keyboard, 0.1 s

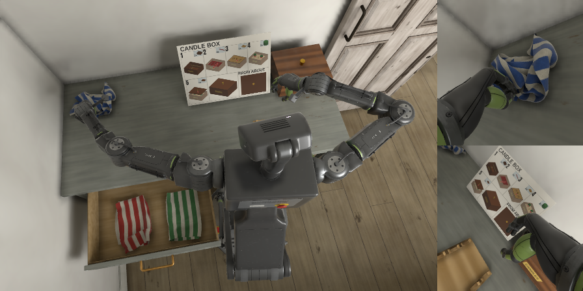R 246 1041 644, -13 99 1, -60 -9 80, 40, tips 15 19 124, 24 74 125, 6 74 125, -10 40 66, -21 39 59. L -631 1217 646, 0 100 1, 66 0 -75, 0, tips 16 -48 121, 24 -53 125, 7 -51 123, -10 -43 56, -22 -42 51. Base. Camera 2052, -2 93 36, 100 2 0

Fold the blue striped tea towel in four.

R> x1 L> d1 r1 s1
